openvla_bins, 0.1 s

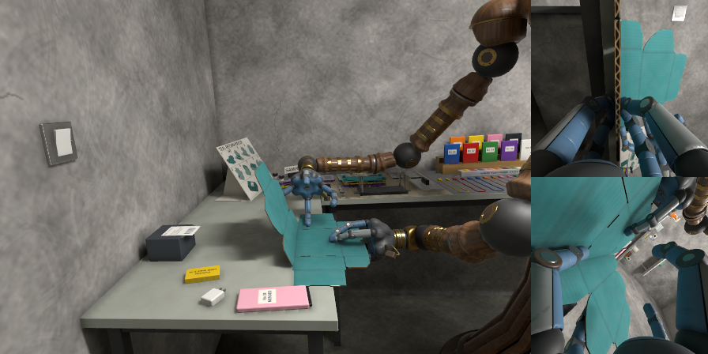R 146 92 1150, -11 50 -86, -10 -87 -49, 151, tips 0 -84 179, 87 0 179, 0 87 179, -88 0 179. L 219 204 1044, -99 6 11, -12 -53 -84, 4, tips 0 11 180, 12 -1 179, 1 -12 179, -11 1 178. Base. Camera 1236, -8 -97 -21

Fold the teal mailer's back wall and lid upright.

128 129 128 128 128 128 209 128 127 128 128 128 128 128 128 128 128 128 128 128 128 128 128 128 128 6 128 128 128 129 127 128 128 127 128 128 128 128 128 128 128
